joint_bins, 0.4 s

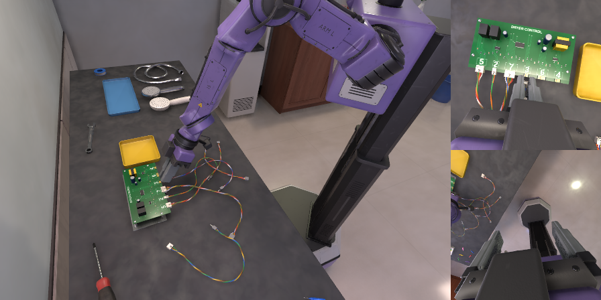R joints 141 2 70 76 108 109 -150, 419 68 1243, 0 0 -100, 0 -100 0, 94. L joints 123 23 -9 101 59 23 -55, 506 483 844, 31 40 -87, 71 -70 -7, 9. Torso joints 794. Camera 207 893 1421, 21 -70 -68, -93 -36 8

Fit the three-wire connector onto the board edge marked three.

128 128 128 128 128 128 128 255 127 129 128 127 126 129 129 0 128
